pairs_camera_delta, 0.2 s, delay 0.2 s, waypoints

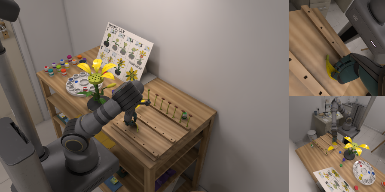R -53 132 1374, 28 43 86, -61 77 -19, 1, tips 14 34 102, 19 48 104, 4 48 102. Base. Camera 1022, 0 -77 -64

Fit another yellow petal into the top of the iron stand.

position x=+0 y=-22 z=-18 rotation rx=+0.0 ry=-0.3 rz=-0.4 grip=-1 thumb thumb_x=+1 thumb_y=+12 thumb_z=-6 index index_x=-1 index_y=-6 index_z=-2 middle middle_x=-1 middle_y=-5 middle_z=-2 | base forward=+0 left=+0 turn_left=+0.0
